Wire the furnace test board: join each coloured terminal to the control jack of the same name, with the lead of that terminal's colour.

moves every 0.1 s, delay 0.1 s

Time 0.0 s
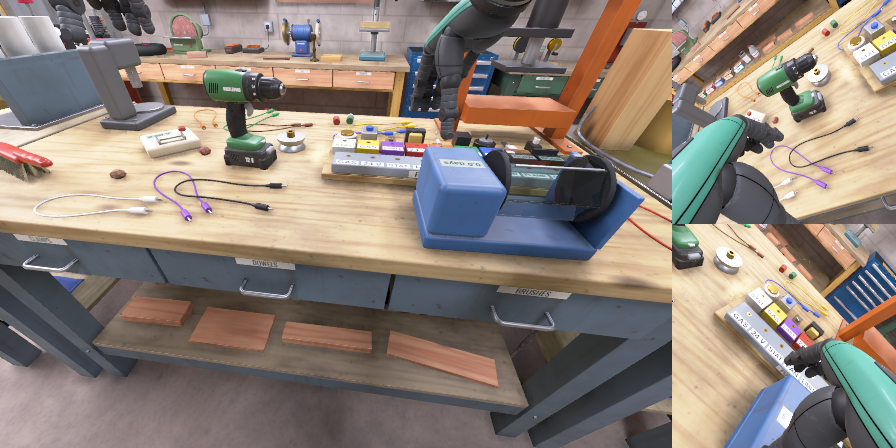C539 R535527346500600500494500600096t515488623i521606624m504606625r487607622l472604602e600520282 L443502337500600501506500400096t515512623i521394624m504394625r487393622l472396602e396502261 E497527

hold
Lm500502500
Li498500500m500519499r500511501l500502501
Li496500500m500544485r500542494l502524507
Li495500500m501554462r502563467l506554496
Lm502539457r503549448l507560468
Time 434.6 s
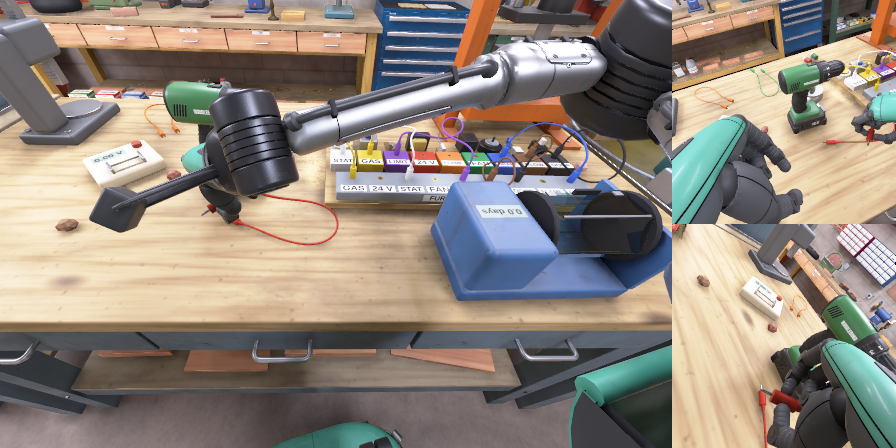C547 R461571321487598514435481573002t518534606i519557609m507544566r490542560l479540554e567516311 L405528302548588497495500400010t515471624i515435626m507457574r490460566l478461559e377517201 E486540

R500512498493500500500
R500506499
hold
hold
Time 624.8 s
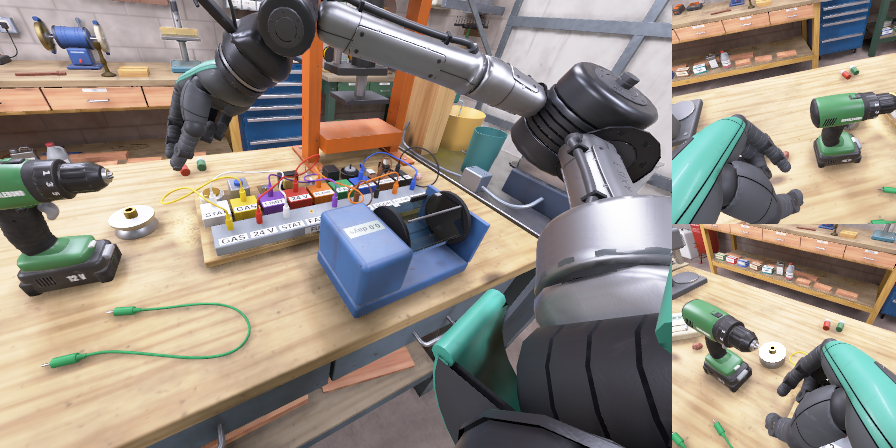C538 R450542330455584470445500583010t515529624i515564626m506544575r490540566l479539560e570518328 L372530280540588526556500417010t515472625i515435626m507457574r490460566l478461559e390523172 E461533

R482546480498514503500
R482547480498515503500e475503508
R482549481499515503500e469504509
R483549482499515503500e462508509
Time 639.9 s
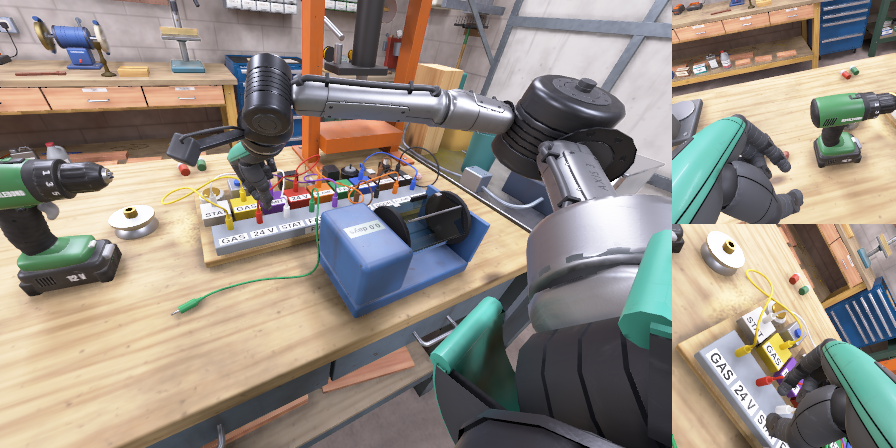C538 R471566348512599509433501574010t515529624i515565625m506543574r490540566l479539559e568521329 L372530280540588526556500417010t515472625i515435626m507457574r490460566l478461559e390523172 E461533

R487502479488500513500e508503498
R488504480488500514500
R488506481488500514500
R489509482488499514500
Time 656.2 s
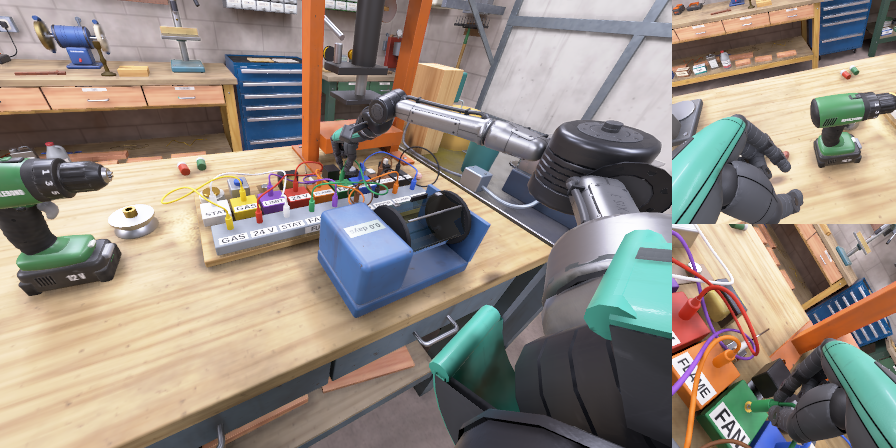C538 R512578415508598520429491570000t515537625i516555626m506543574r490540566l478539560e581529325 L372530280540588526556500417010t515472625i515435626m507457574r490460566l478461559e390523172 E461533

R499500499m500500497r500500497l501500497
R497499497t501511497m500500497r500500497
R495500495t501511496i502488496m500500497r500500497l500500498
R497502496m500500497r500500497l500500498
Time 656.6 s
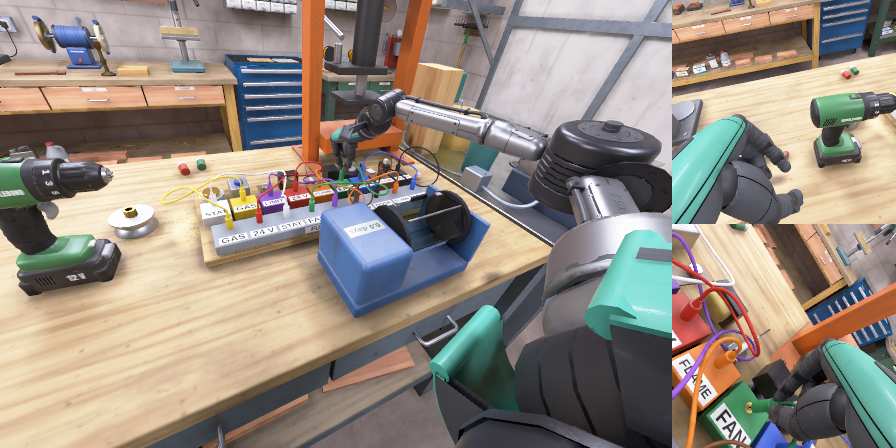C538 R512577414508598520429491570000t515538625i516555626m506544570r490540562l479539556e581529325 L372530280540588526556500417010t515472625i515435626m507457574r490460566l478461559e390523172 E461533

R499505498
R501507500m500500497r500501497l500501498
R501508500
R501509500m500500497r500501498l500501498
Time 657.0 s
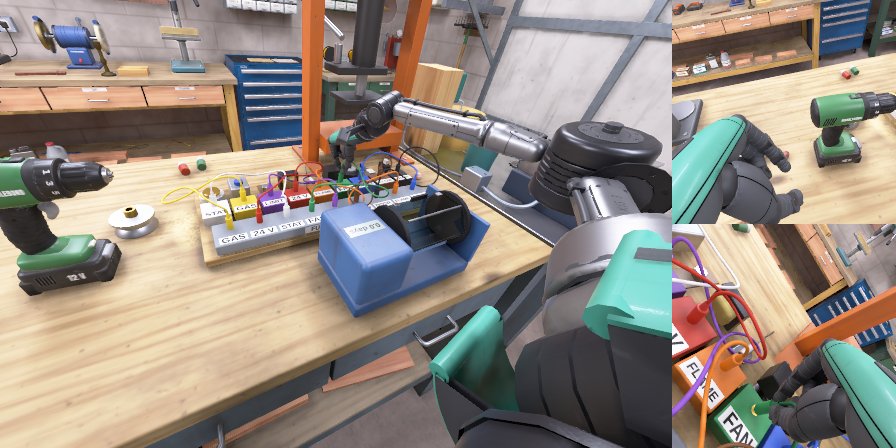C538 R511579414508598520429491570000t515538624i516555626m506544566r490540559l479540554e581530325 L372530280540588526556500417010t515472625i515435626m507457574r490460566l478461559e390523172 E461533

R501510500499500499500
R502512501m500501498r499501498l500501498
R502513501
R502513500
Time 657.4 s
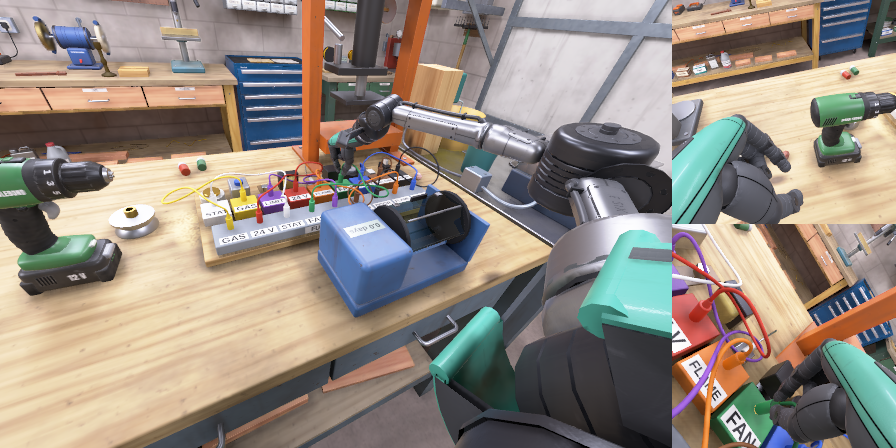C538 R511580414508598521429491570000t514538624i516555626m506544564r490541557l478541552e581530325 L372530280540588526556500417010t515472625i515435626m507457574r490460566l478461559e390523173 E461533

R502514500r500502499
R502517500
R503519501
R503521501
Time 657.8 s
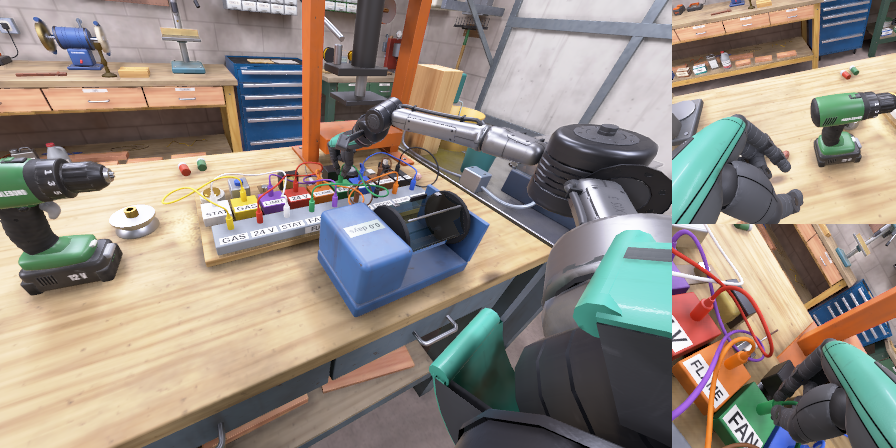C538 R511581414507597521429490570000t513539624i516555626m506545563r490543555l478542551e581531326 L372530280540588527556500417010t515472625i515435626m507457574r490460566l478461559e390523173 E461533

R503523501t503507498i501490497r500500501
Ri502490497m500500501r500499502l501500501
hold
R503517502m500499502r500499502l500499502
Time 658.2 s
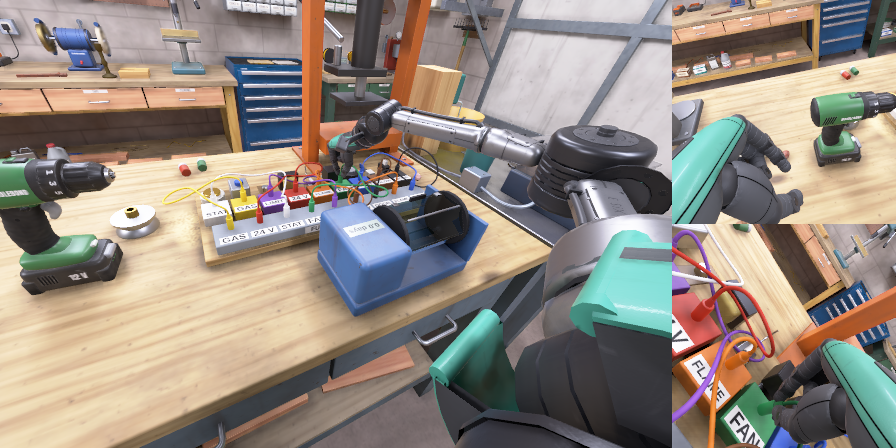C538 R510581415507597522429489570000t512539624i516555626m506545564r490542557l478542552e581531326 L372530280540588527556500417010t515472625i515435626m507457574r490460566l478461559e390523174 E461533

R502510502
R501504502
R501499501
R501499500t503509498i501489496l501500500
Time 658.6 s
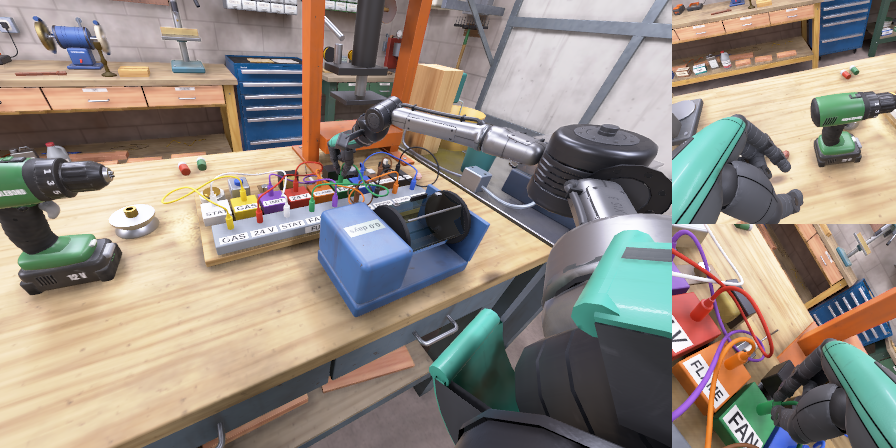C538 R511580414508598520429491570000t513538624i517555626m506544565r490542558l478541553e581530325 L372530280540588526556500417010t515472625i515435626m507457574r490460566l478461559e390523172 E461533

Rt502510497m500501500
Rt503511497i502487496m500501499r500501499l500501499
hold
Ri502487495m500500498r500501498l500500499
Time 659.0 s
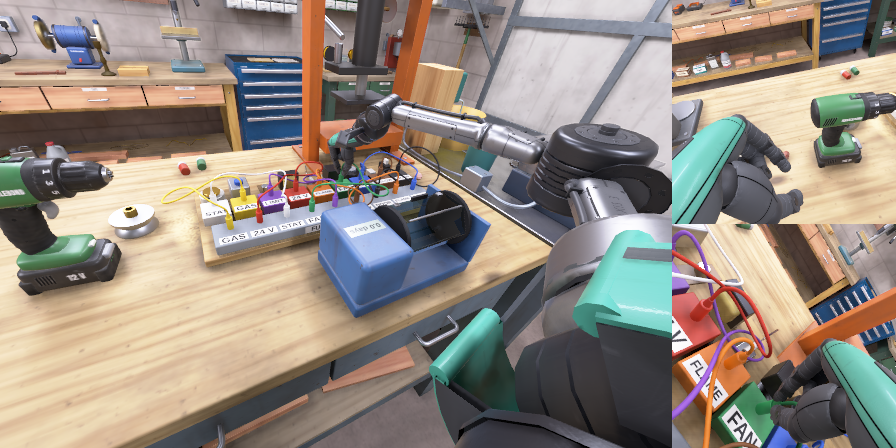C538 R511580413508598520429492570000t514539624i516555627m506545565r490543558l478541553e581530325 L372530280540588526556500417010t515472625i515435626m507457574r490460566l478461559e390523172 E461533

Rt502506498i501493497m500500501r500499501l501499501
Rt501497499i499504499m500499506r500500503l501498503
Rt501492500i499508499m500499508r500499505l501498506
Rt501491500i499508499m500500504l500499505
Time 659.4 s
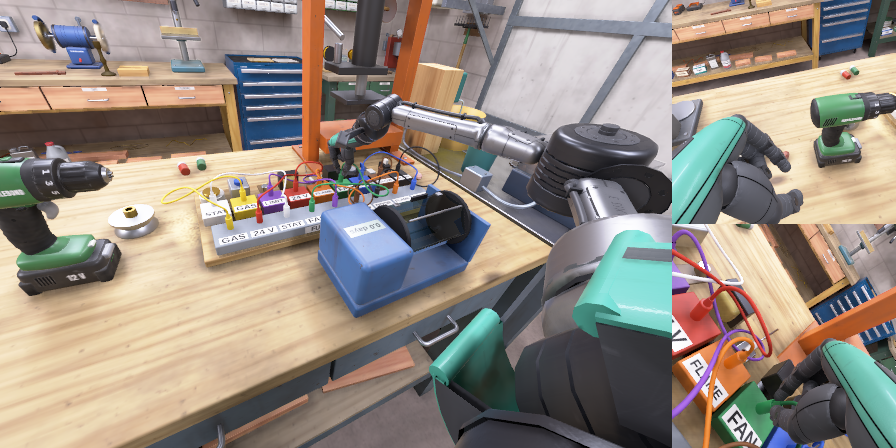C538 R511580413509598520429492570001t514536624i516559625m506544570r490542560l479539556e581530325 L372530280540588526556500417010t515472625i515435626m507457574r490460566l478461559e390523172 E461533

Rt501493501m500500502
Rm500500502r500500502l500500502
Rt500499500
Rm500500502r500500502
R500499500
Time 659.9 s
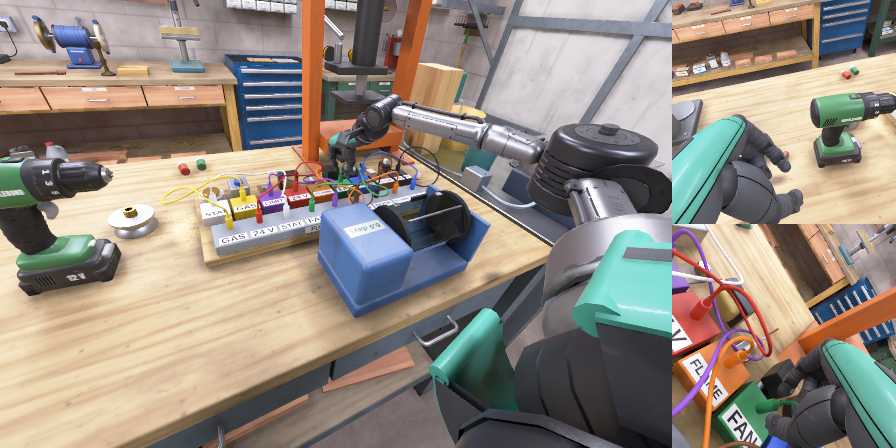C538 R511580413508598520429492570010t515529624i515565625m506544574r490541564l478539560e581530325 L372530280540588526556500417010t515472625i515435626m507457574r490460566l478461559e390523172 E461533

R500498500r500499501
R500494500r500499501
R500491500
R500493500
Rr500500501
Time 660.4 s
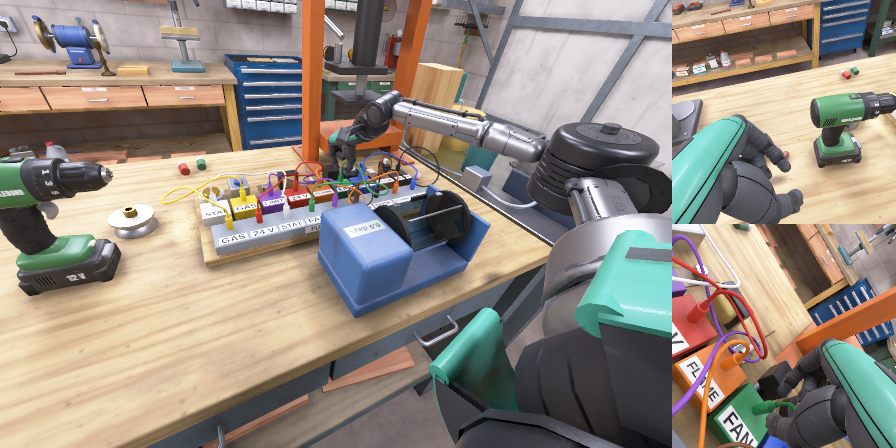C538 R511578414508598520429492570010t515529624i515565625m506544574r490540565l479539560e581530325 L372530280540588526556500417010t515472625i515435626m507457574r490460566l478461559e390523172 E461533

hold
hold
R500504500
R500507500t500502500i500498500
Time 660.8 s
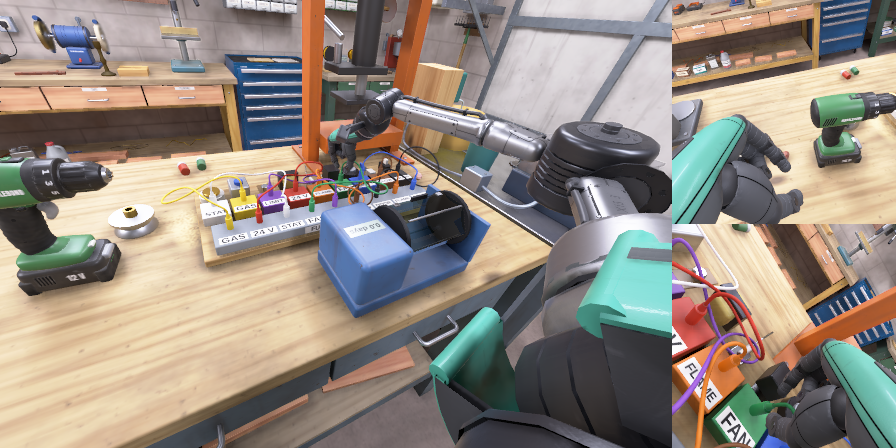C538 R511578414508598520429492570010t515529624i515565625m506544574r490540566l479539560e581530325 L372530280540588526556500417010t515472625i515435626m507457574r490460566l478461559e390523172 E461533

Rt500504500i500496500
Rt500504500
R500500500t500504500i501496500
Rt500504500i501496500
